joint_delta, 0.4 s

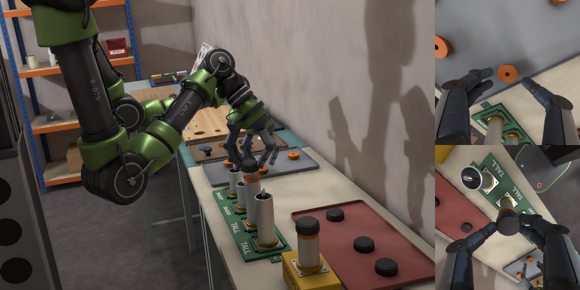R joints -28 0 122 -38 -104 -124, 437 -102 1019, -2 1 -100, -73 69 2, 34, tips 0 -25 144, 12 26 146, -12 26 146. L joints 2 11 86 28 -70 132, 584 197 891, -2 2 -100, 73 -68 -3, 48, tips 0 33 145, 12 -32 147, -12 -32 147. Torso joints 729. Base. Camera 68 -1099 1439, 27 91 -33, 94 -31 -10

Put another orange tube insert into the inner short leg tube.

R508491486513522514485t500523491i500481494m500480494 L500501462507533481501t500500500i500499500m500499500 B500500500
